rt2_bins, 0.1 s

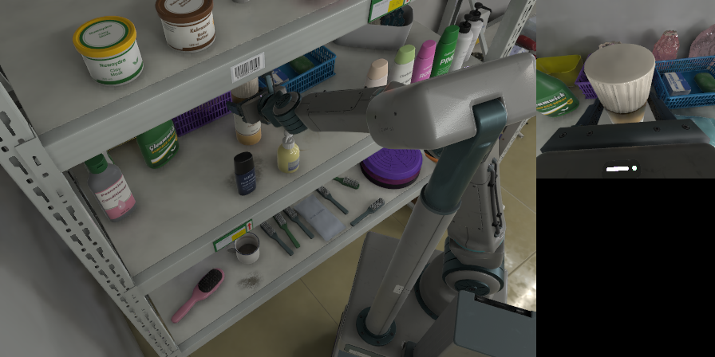R 284 593 141, 51 72 -47, 82 -57 0, 78. Camera -460 243 898, 56 22 -80, 33 -94 -3

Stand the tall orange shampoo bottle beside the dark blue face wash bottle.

0 128 128 127 128 128 128 75
